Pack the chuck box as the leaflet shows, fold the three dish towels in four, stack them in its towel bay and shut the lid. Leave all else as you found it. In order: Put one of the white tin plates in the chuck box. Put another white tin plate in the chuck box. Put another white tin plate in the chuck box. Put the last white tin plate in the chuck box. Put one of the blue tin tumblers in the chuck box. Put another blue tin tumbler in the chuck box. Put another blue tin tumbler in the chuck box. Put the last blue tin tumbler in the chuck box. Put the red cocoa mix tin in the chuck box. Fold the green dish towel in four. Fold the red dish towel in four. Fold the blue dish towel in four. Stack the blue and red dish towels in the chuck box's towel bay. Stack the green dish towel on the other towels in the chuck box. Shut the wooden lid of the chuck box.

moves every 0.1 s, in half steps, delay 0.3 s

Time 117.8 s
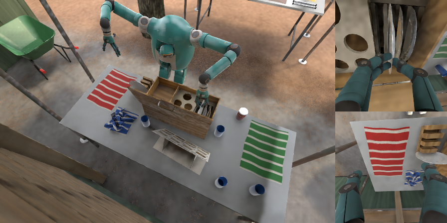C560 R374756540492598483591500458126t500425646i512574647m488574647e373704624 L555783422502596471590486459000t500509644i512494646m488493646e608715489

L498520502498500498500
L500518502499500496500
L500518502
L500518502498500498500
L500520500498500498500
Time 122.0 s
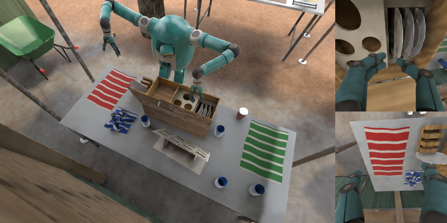C560 R374755540492598483591500458126t500425646i512574647m488574647e373704624 L543777430503595468585480452025t500522645i512480646m488480647e605714487

L419490542502534502500
L422496539502534500500e461500471
L424498537500534500500e456496472
L424500537500536500500
L425500535500536500500
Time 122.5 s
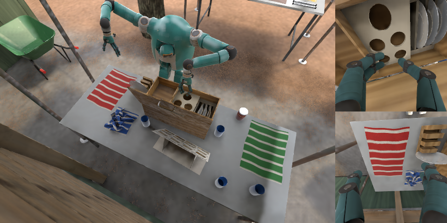C560 R374756540492598483591500458126t500425646i512574647m488574647e373704624 L522770443494595469571482432030t500524645i512477646m488477647e598713481

L425502535502534500500
L423500535502534502500
L423500535500534502500
L425500535500536500500
L425500535500536500500
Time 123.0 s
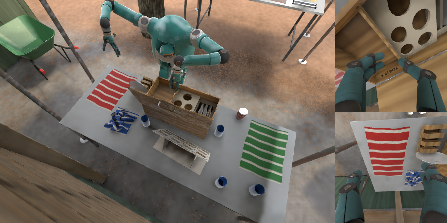C560 R374756540492598483591500458126t500425646i512574647m488574647e373704624 L502770453485595473545482413030t500524645i512477646m488477647e585714473

L423500535500534502500
L425500535500534502500e436500484
L425500535500536500500e435500488
L423500535500536500500e431506490
L423498535500534502500e432506494
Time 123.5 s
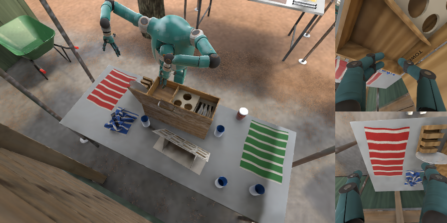C560 R374756540492598483591500458126t500425646i512574647m488574647e373704624 L480770462477595479515482403030t500524645i512477646m488477647e568717466

L422508539500532502500
L417510542500530502500
L417522546500526500500
L421530547500520500500
L424536547500516502500
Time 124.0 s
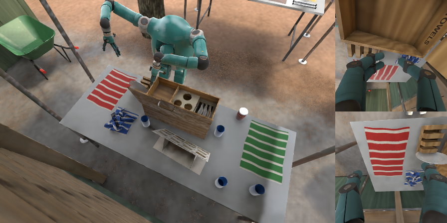C560 R374756540492598483591500458126t500425646i512574647m488574647e373704624 L459771472472595488483482403030t500524645i512477646m488477647e549718464

L426538548500516502500
L426540548500514502500
L431536545500512500500
L457522527500508500500
L484508509
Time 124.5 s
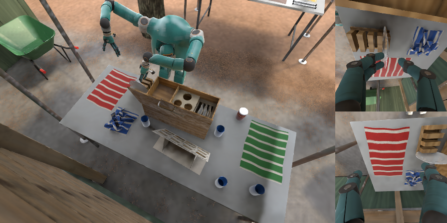C560 R374756540492598483591500458126t500425646i512574647m488574647e373704624 L438779485470595493464482408030t500524645i512477646m488477647e527724467

hold
hold
L498514500
L492528501
L492536501
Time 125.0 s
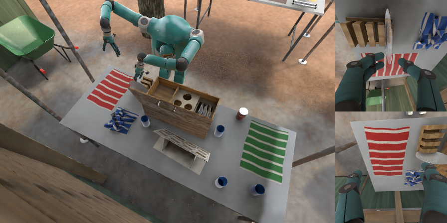C560 R374755540492598483591500458126t500425646i512574647m488574647e373704624 L428784491470595495459482411030t500524645i512477646m488477647e517727471

L492536499500502502500
L494536499
L496532499
L498520500
hold
